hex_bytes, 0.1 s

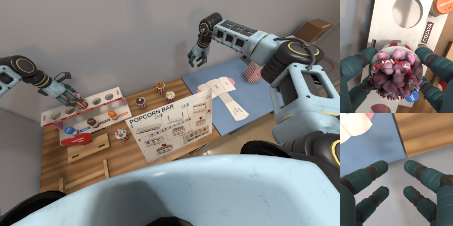R 151 446 578, -5 97 25, -99 -2 -11, 17, tips 19 -17 131, 19 17 131, -19 17 131, -19 -17 131. L -492 483 341, 12 99 10, 64 0 -76, 42, tips 19 29 130, 19 -30 131, -19 -30 131, -19 29 131. Base. Head -13 62. Camera 686, 0 88 47, 100 0 0

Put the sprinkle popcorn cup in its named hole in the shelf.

800800800800800800D728008008008008008008008008008008008007F480286A800800800C10800800800800800800800800800800800800800800800800800
